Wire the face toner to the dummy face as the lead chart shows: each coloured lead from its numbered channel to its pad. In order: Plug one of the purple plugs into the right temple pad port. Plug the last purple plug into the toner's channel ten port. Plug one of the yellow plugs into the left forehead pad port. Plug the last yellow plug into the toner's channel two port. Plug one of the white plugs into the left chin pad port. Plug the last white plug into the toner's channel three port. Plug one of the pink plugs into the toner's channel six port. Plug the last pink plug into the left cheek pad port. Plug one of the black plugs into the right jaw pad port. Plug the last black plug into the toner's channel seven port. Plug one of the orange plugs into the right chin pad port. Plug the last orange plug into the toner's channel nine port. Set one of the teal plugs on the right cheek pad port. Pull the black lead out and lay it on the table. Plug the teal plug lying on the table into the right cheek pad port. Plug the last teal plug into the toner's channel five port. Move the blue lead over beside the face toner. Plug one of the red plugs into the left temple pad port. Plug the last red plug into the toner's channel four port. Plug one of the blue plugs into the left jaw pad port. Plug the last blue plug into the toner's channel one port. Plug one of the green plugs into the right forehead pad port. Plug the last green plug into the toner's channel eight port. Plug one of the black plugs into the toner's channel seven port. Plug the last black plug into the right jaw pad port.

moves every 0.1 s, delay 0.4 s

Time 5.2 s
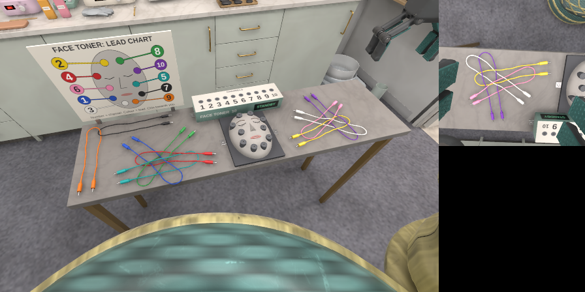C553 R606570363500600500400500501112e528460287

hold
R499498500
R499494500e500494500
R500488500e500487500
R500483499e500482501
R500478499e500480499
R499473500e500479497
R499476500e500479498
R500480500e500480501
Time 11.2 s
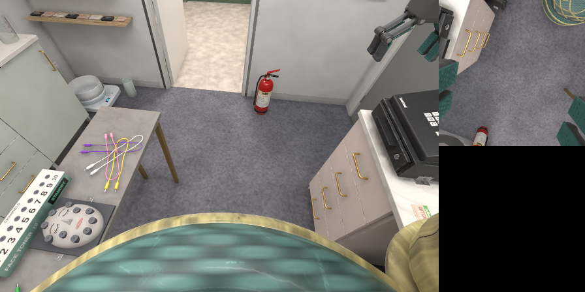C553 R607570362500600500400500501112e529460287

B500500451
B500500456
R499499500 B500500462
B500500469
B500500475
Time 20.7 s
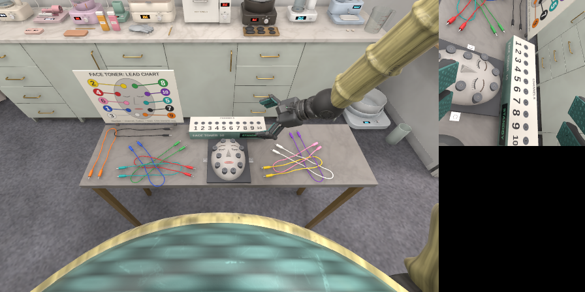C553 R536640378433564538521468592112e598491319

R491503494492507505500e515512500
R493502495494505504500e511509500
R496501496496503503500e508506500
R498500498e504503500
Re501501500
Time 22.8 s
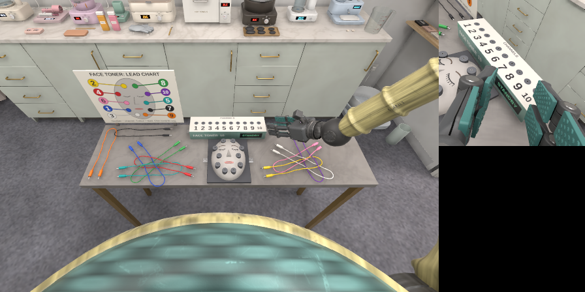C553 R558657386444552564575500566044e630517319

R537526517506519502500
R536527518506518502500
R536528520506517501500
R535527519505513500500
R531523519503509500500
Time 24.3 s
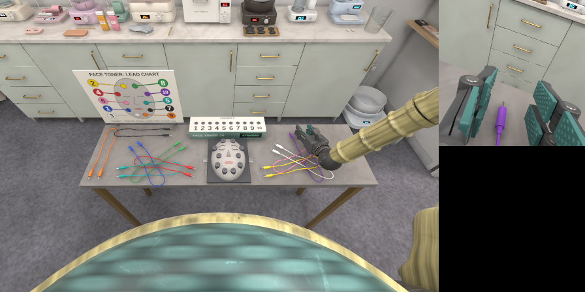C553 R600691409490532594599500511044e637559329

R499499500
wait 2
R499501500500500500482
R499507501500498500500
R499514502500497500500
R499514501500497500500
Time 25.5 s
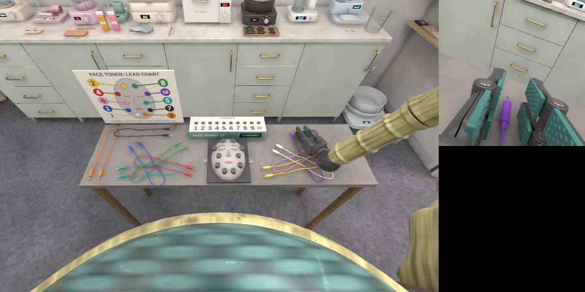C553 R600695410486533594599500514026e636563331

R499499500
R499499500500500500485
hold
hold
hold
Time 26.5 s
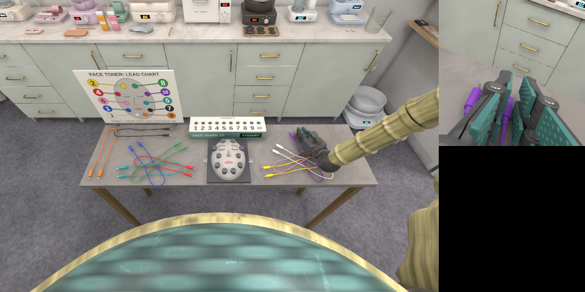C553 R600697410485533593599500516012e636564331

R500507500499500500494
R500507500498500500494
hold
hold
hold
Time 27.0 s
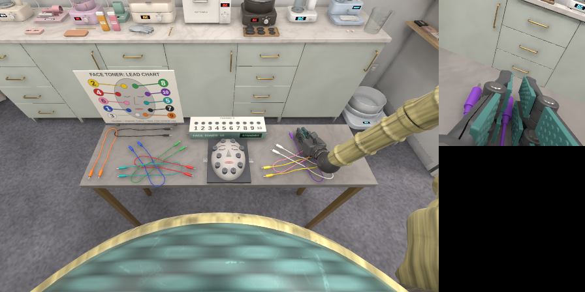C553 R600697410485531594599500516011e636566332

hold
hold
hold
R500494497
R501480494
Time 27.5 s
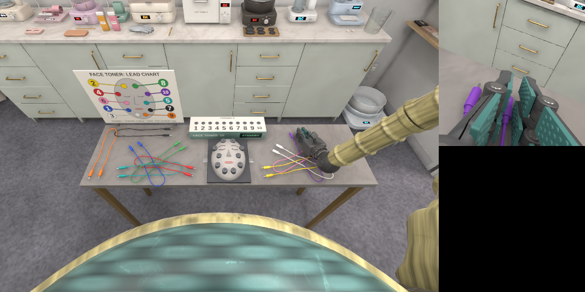C553 R600697411485531594599500516011e636565332

R501462492499498500500
R501451489499496499500
R502447489498493499500
R502448491497489499500
R501450493496485499500e512450466
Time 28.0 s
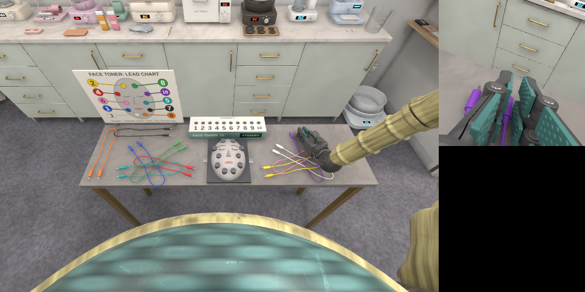C553 R600692408485533593599501516011e639557326

R501451493495483499500e511454464
R502452492495482498500e510457462
R502453492495482497500e506461465
R501455493495482497500e498461472
R501456494495482497500e483457485
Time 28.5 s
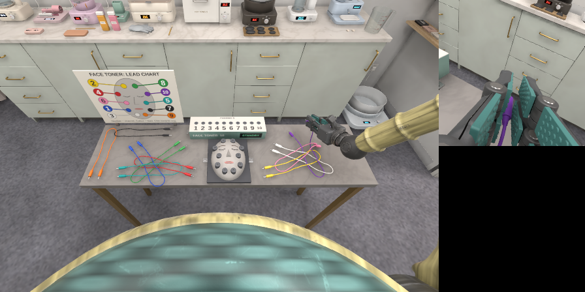C553 R601664403468538587594500534011e646530309

R500456495495482496500e467452498
R499455495496482496500e455451507
R498455494496482496500
R499455494496481495500
R500455494496481495500
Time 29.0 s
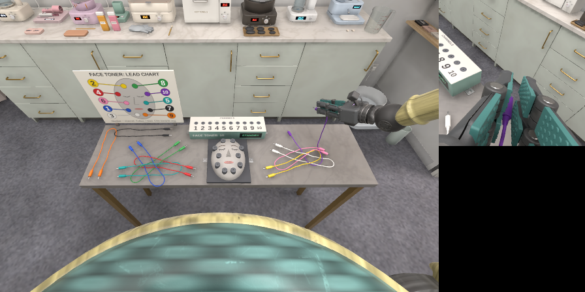C553 R602640399445547569578500563011e640507298

R499456495496481495500
R498456495497482495500e462476503
R497455494498482495500e466479501
R497455493498481495500e471482500
R498455493498481495500
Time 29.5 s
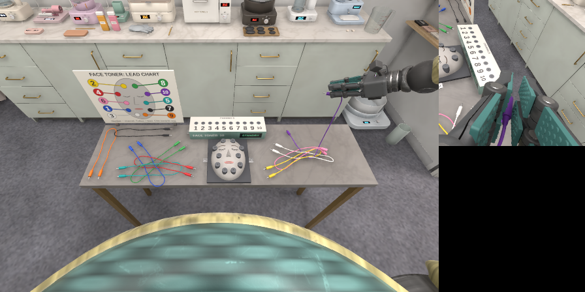C553 R603615395430557544553500585011e617486300

R499455494498482495500
R499456494498482494500
R498455493499481494500
R498454493500481495500
R499453492500482495500e482490495
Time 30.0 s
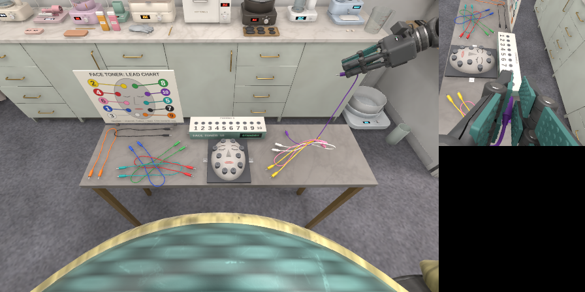C553 R602594392426564520525499597011e605478299

R500452492500483495500
R499450492500485495500
R499449491500487496500
R499452492500491498500
R499459494500495499500
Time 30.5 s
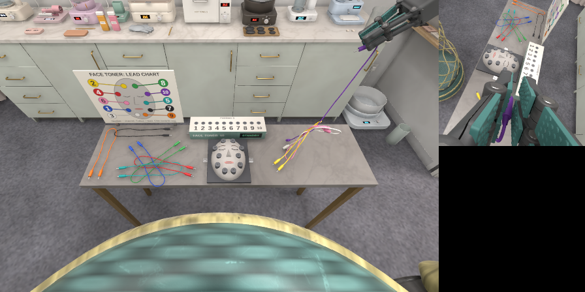C553 R602567387432573493489499599011e593469295

R500468497500497499500
R499477500
R499488500
R499496500
hold
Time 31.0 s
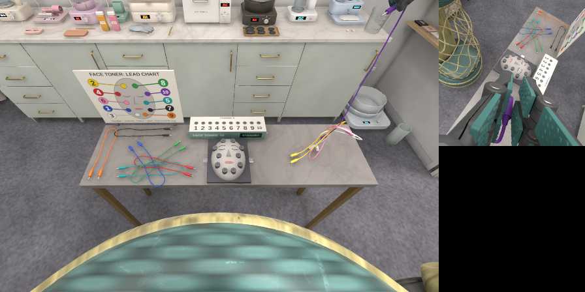C553 R602544384438577483473500596011e589465289

hold
hold
hold
hold
hold
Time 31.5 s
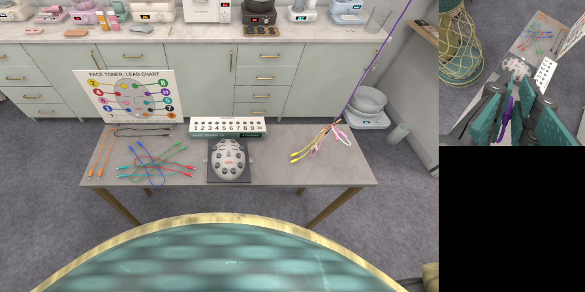C553 R602538383438577482472500596011e588464288

hold
hold
hold
hold
hold
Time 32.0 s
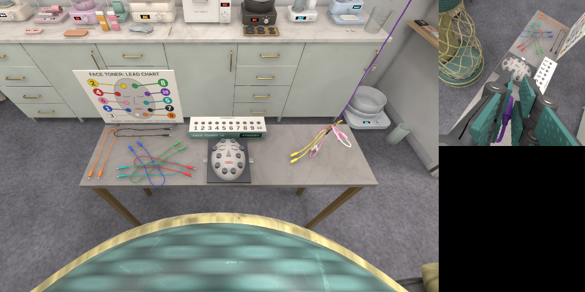C553 R602538384438577482472500596011e588464288

hold
hold
hold
hold
hold
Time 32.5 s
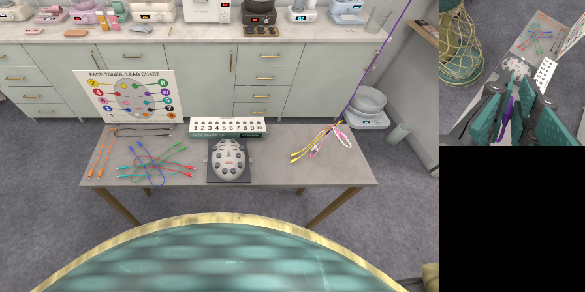C553 R602538384438577482472500596011e588464288

hold
hold
R502499507
R504499514
R505501518
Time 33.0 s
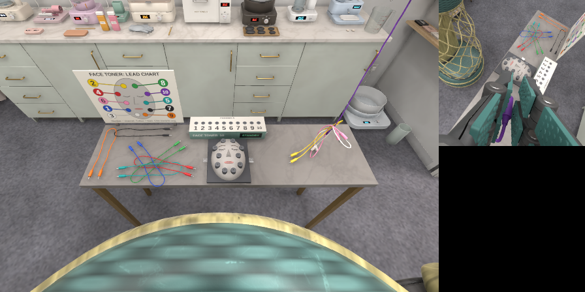C553 R602538384438577482472500596011e588464288

R505494517
R503456510
R500430502
R497483496e496498499
R496547497e500504507
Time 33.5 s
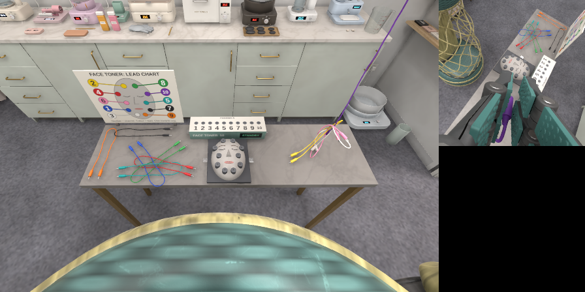C553 R604538389439577482472500596011e590468294

R500516503e501502503
R504456504e498496496
R500485497e498498498
R494542493e503504505
R495511498e502501501
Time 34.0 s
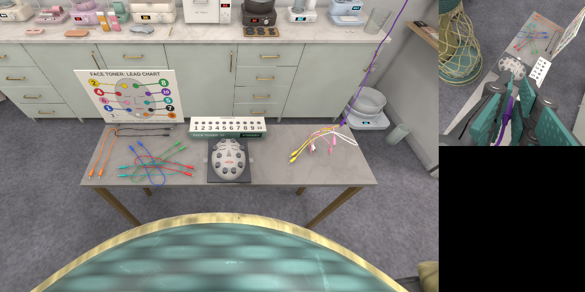C553 R605530391438577483472499596011e590468295

R501455505e497496496
R502488501e498498500
R498544495e503504506
R498511498e502501501
R502446503e497496494
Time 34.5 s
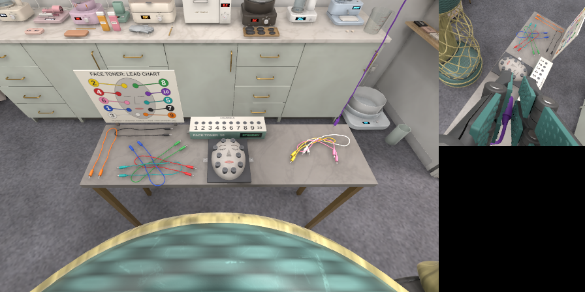C553 R605526391438577482472500596011e589467292

R500443500
R495475495
hold
hold
hold
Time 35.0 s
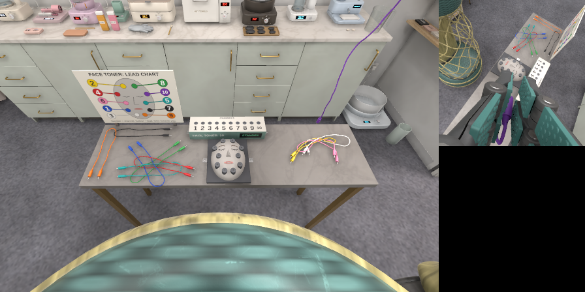C553 R605518391439577482472500596011e588467292

hold
R498498498500500500500
R498498498
hold
hold
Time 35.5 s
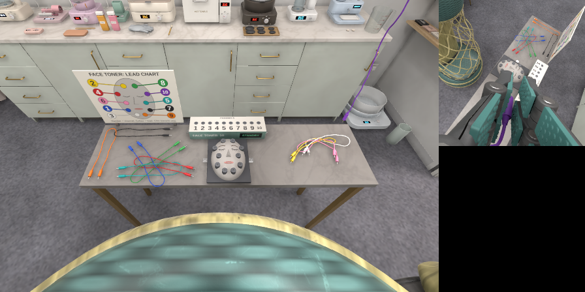C553 R605516391438577482472500596011e588467292

hold
hold
hold
hold
hold
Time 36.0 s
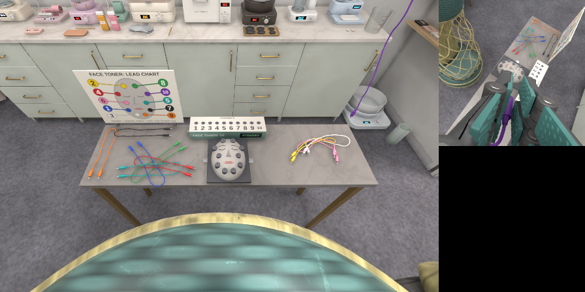C553 R605515391438577482472500596011e589467293

hold
hold
hold
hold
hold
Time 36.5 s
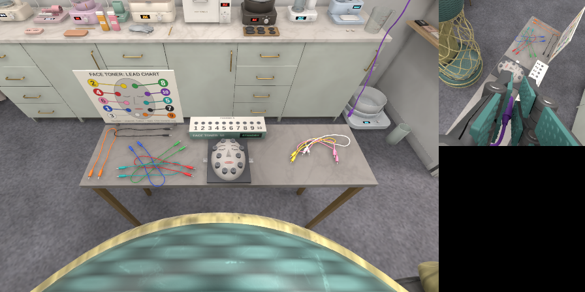C553 R605515391438577482472500596011e589467293

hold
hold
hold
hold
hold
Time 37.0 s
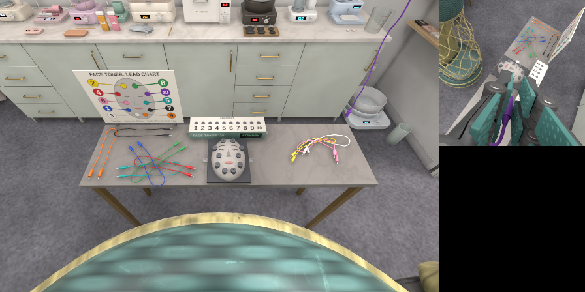C553 R605515391438577482472500596011e589467293

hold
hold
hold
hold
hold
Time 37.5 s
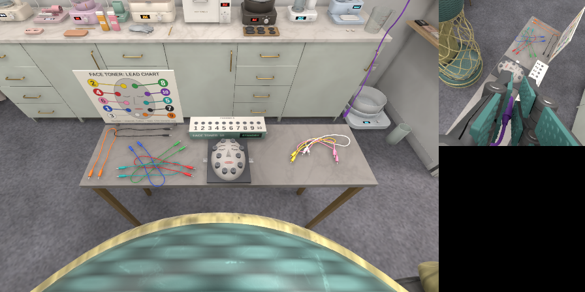C553 R605515391438577482472500596011e589467293

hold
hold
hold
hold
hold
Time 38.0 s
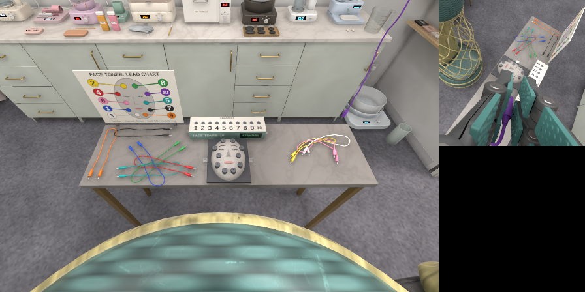C553 R605515391438577482472500596011e589467293

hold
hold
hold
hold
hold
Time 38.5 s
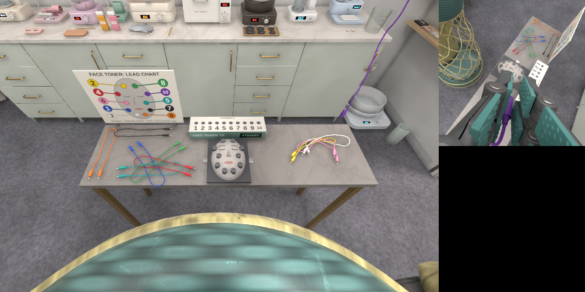C553 R605515391438577482472500596011e589467293

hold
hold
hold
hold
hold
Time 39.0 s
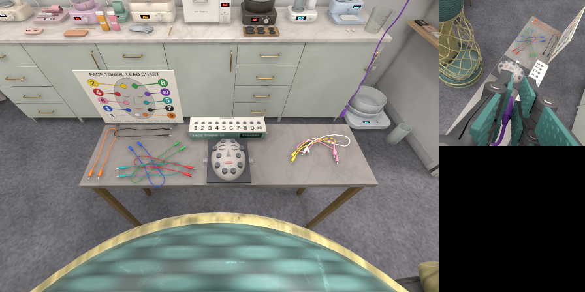C553 R605515391438577482472500596011e589467293

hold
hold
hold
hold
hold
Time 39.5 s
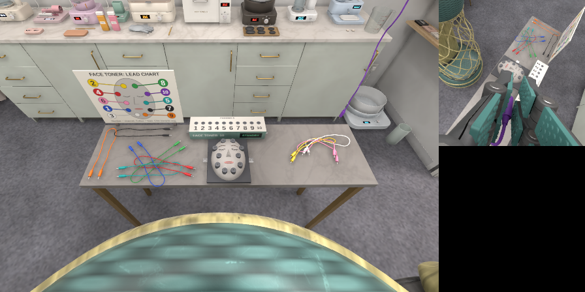C553 R605515391438577482472500596011e589467293

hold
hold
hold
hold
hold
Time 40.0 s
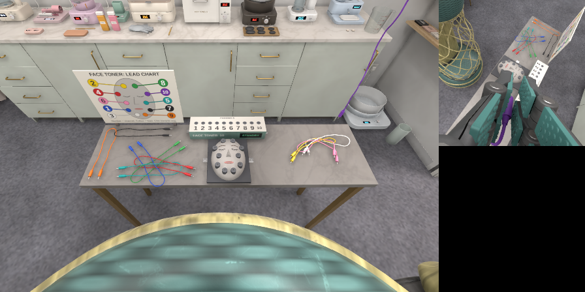C553 R605515391438577482472500596011e589467293

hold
R501511494500499500500
R503525487500498499500
R506536481501497498500
R507542477502495497500
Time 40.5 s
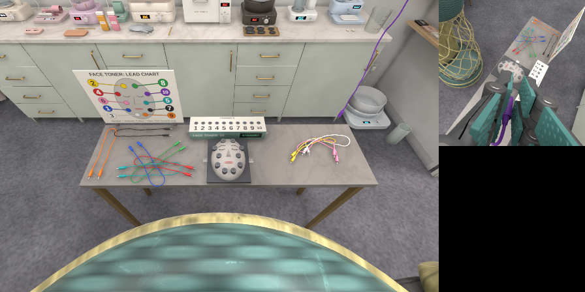C553 R605515391438577482472500596011e589467293

R507545475502492495500
R506546474502489493500
R506545475503486492500
R506544475504485491500
R506543475505484491500
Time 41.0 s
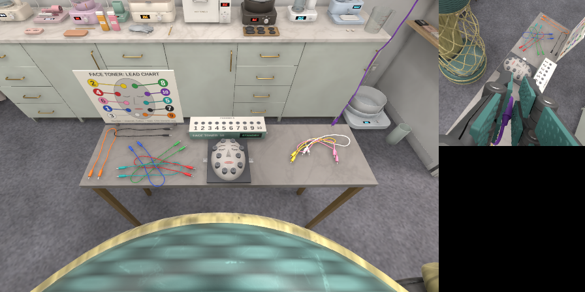C553 R607530383441578480467499595011e590465288

R505543475505484492500
R501543477506484492500
R495543480507484492500
R486542484507484493500
R479540488507484493500
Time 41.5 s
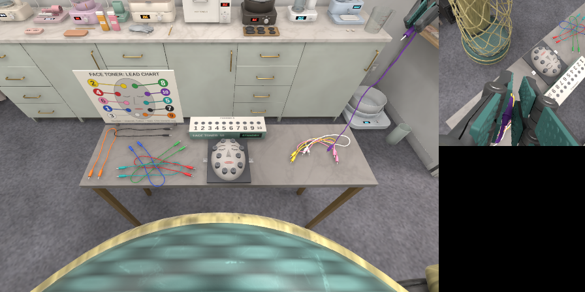C553 R611558368460587472442499581011e589462282

R472536494508484493500
R466531498508484494500
R463528502508484496500
R463528505509484496500
R465529507509484497500
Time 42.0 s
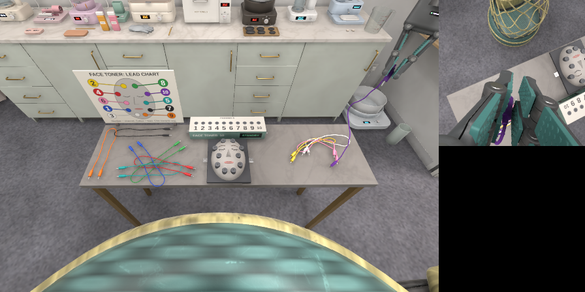C553 R604582360481595474420500560011e583459280

R466530508509484497500
R467531510510484498500
R467532511510484499500
R468532511510484499500
R469532511510484500500
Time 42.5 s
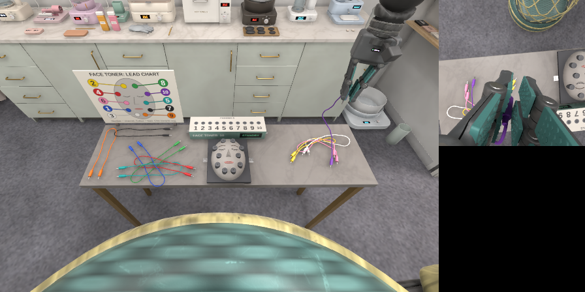C553 R585598362495599485405500532011e574459285

R468531511510484501500
R468531511510484501500
R468531510510484501500
R467530510510484502500
R466530509509484503500
